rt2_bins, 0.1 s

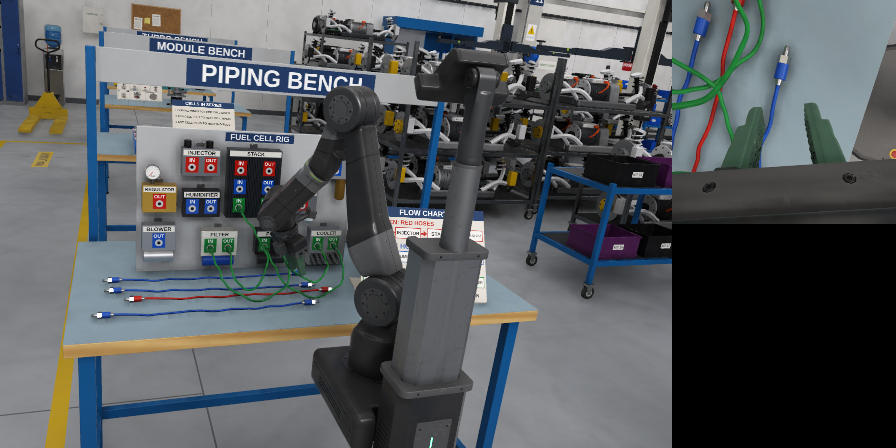R 428 102 129, 16 -36 -92, -93 -36 -2, 33. Base. Camera -1044 588 753, 89 -35 -30, -34 -94 11

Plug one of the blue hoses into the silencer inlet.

0 132 124 118 128 129 117 177 128 128 128
